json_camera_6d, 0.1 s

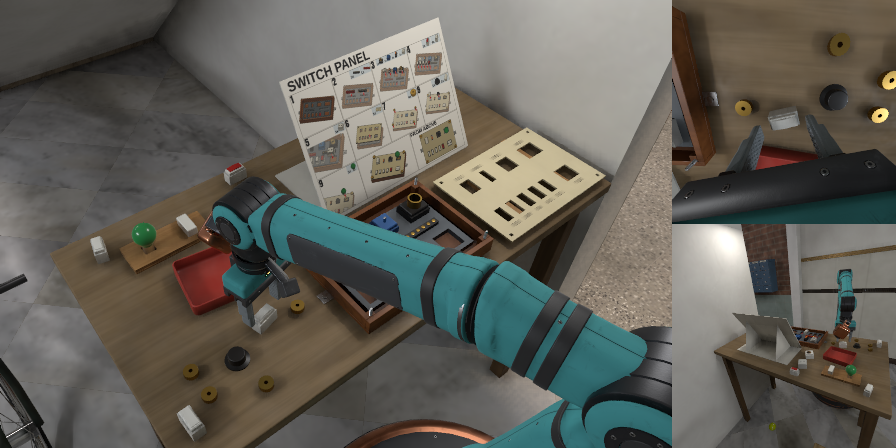R -126 138 992, -1 69 73, -58 58 -57, 59. Base. Camera 1710, 2 -69 -72
{"arm": {"position": [-0.126, 0.138, 0.992], "rotation": [0.813, 0.431, -0.392, -0.582, 0.585, -0.565], "gripper": 0.059}, "base": [0.000, 0.000, 0.000]}

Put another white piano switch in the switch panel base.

{"arm": {"position": [-0.125, 0.144, 0.996], "rotation": [0.813, 0.430, -0.391, -0.581, 0.585, -0.566], "gripper": 0.059}, "base": [0.000, 0.000, 0.000]}
